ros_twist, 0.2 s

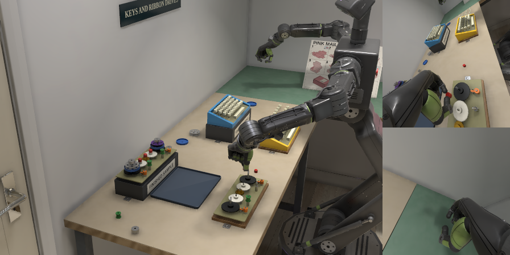R 522 -457 999, 0 0 -100, 94 -33 1, 9, tips 17 30 106, 18 65 108, 6 43 74, -10 40 66, -22 39 59. L 313 619 917, 1 -2 -100, -53 85 -2, 2, tips 17 -34 107, 18 -57 108, 6 -44 67, -10 -42 60, -22 -40 55. Base. Camera -46 1935 1687, 36 -84 -41, -92 -39 0

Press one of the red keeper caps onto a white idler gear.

right_twist: {linear: {x: 0.000, y: 0.000, z: 0.000}, angular: {x: 0.00, y: 0.00, z: 0.00}}
right_gripper: {position: 0.009}
right_thumb: {thumb_x: 0.000, thumb_y: 0.000, thumb_z: 0.000}
right_index: {index_x: 0.000, index_y: 0.000, index_z: 0.000}
right_middle: {middle_x: 0.000, middle_y: 0.000, middle_z: 0.000}
right_ring: {ring_x: 0.000, ring_y: 0.000, ring_z: 0.000}
right_little: {little_x: 0.000, little_y: 0.000, little_z: 0.000}
left_twist: {linear: {x: -0.016, y: 0.101, z: -0.083}, angular: {x: 0.01, y: 0.00, z: 0.19}}
left_gripper: {position: 0.000}
left_thumb: {thumb_x: 0.000, thumb_y: 0.000, thumb_z: 0.000}
left_index: {index_x: 0.000, index_y: 0.000, index_z: 0.000}
left_middle: {middle_x: 0.000, middle_y: 0.000, middle_z: 0.000}
left_ring: {ring_x: 0.000, ring_y: 0.000, ring_z: 0.000}
left_little: {little_x: 0.000, little_y: 0.000, little_z: 0.000}
cmd_vel: {linear: {x: 0.000, y: 0.000}, angular: {z: 0.00}}
